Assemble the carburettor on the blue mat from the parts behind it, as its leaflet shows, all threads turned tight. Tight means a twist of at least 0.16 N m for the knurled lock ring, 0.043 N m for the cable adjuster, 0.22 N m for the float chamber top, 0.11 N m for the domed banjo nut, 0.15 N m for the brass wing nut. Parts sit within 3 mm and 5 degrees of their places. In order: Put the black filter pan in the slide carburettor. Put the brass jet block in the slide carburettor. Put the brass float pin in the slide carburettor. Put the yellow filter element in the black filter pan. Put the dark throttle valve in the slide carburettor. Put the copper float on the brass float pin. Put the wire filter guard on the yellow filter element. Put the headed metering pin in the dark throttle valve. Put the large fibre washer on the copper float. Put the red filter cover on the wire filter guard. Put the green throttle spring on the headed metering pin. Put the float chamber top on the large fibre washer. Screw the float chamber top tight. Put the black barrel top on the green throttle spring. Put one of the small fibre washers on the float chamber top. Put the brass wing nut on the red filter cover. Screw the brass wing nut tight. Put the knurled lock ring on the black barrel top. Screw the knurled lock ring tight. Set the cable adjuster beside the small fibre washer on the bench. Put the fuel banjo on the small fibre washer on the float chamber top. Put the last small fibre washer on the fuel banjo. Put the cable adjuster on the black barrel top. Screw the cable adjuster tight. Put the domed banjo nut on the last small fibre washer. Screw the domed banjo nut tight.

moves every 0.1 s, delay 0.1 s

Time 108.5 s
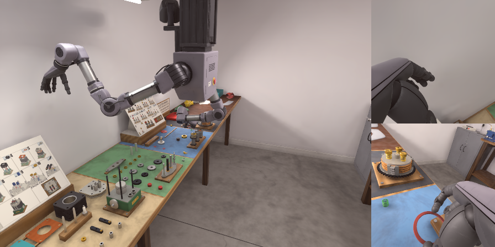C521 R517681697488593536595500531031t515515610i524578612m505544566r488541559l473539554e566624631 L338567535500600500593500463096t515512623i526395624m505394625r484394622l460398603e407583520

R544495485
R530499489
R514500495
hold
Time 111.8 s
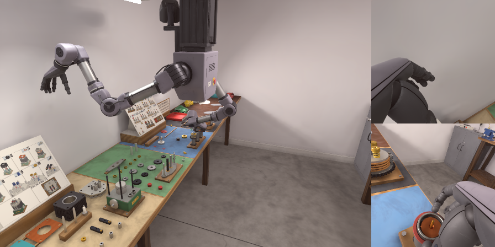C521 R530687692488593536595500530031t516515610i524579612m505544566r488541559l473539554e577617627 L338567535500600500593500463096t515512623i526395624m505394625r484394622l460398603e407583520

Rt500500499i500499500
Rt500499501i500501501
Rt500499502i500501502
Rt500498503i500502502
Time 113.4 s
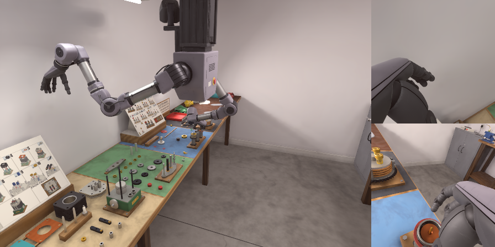C521 R528680693488593534594500534035t516512613i524580614m505544574r489540566l473538559e577617629 L338567535500600500593500463096t515512623i526395624m505394625r484394622l460398603e407583520

R458498521495485498500t500503498i500498499
R448501527494481496500t500504499i500497499m500500499r500500499l500500499
R445502528494479496500t500501498i500499498m500500501r500500501l500499500
R442503530494478496500t500501500i500499500m500500499r500499500
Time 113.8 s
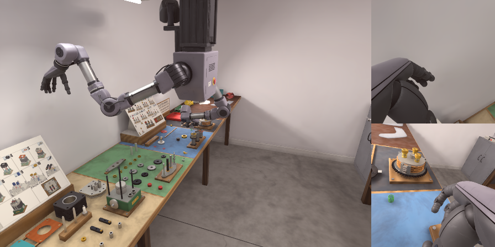C521 R507680704485596522582500557029t516516609i524577611m505544574r489540565l473538559e564625638 L338567535500600500593500463096t515512623i526395624m505394625r484394622l460398603e407584520

R442505530494479495500t500502499i500498499m500500497r500500498l500500498
R441507530494479494500t500500499i500500499m500500501r500499500l500501500
R440509530495478494500t500501499i500499499m500500501r500501500
R442511529496478494500t500499500r500500502
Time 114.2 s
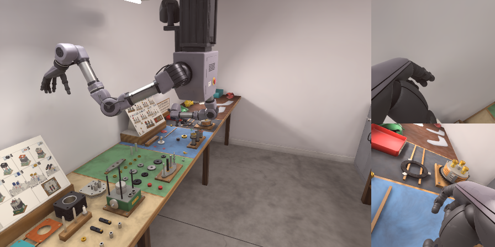C521 R482683717489599509560500580028t516517608i524576610m505543574r489540565l473538559e542631649 L338567535500600500593500463096t515512623i526395624m505394625r484394622l460398603e407584520

R443513528496479494500i500501500r500500501l500500501
R443517528497479494500i500501500
R448522525498480494500
R460525519498484495500
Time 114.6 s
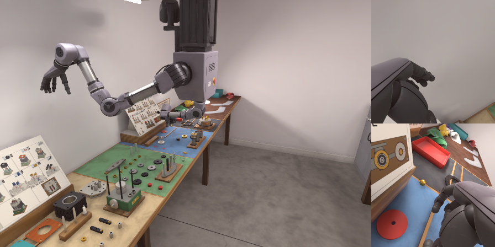C521 R458691728497600501532500595029t516517608i524577610m505544574r489540566l473538560e517630656 L338567535500600500593500463096t515512623i526395624m505394625r484394622l460398603e407584520

R475524511499489497500
R490519504500494498500
R498510500
hold
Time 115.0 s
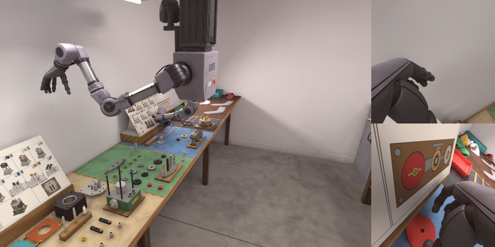C521 R451698732501600500522500598029t516516608i524577610m505544574r489540566l473538560e508627659 L338567535500600500593500463096t515512623i526395624m505394625r484394622l460398603e407584520

hold
hold
hold
Rt500499500
R500501500500499500500t499496504i500504504
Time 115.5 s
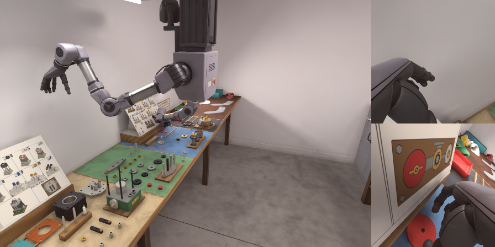C521 R451698732501600500522500598029t516516609i524577610m505544574r489540566l473538560e508628658 L338567535500600500593500463096t515512623i526395624m505394625r484394622l460398603e407583520

Rt500495506i501506507
R500500500500500500500
Rt500497503
hold
R500501500t500499501
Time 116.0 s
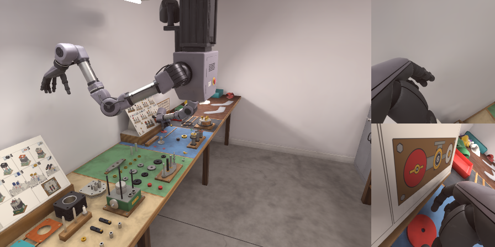C521 R451698732501600500521500598038t515511615i524583617m505544574r489540566l473538560e508628658 L338567535500600500593500463096t515512623i526395624m505394625r484394622l460398603e407583520

R501508501500500501500
R501515502
R501515502
R499511501
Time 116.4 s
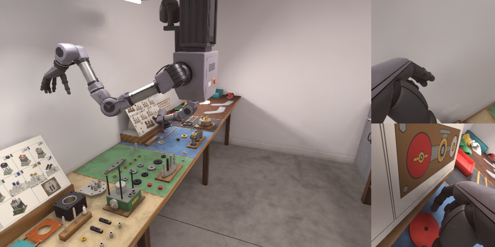C521 R452703732500600500521500598038t515510615i524583617m505544574r489540566l473538560e506627659 L338567535500600500593500463096t515512623i526395624m505394625r484394622l460398603e407584520

hold
Rt501502498i500499498
Rt501506493i500495493
hold
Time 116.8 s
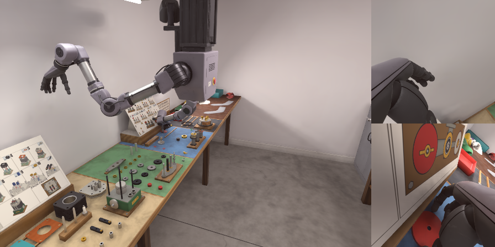C521 R451704732500600500521500598035t515512613i524581614m505544574r489540566l473538560e506627659 L338567535500600500593500463096t515512623i526395624m505394625r484394622l460398603e407584520

Rt500504497i500499499
Rt500502502i500498502r500500499l500500499
Rt500504503i499495502m500500497r500500497l500500497
R501502499t500503502
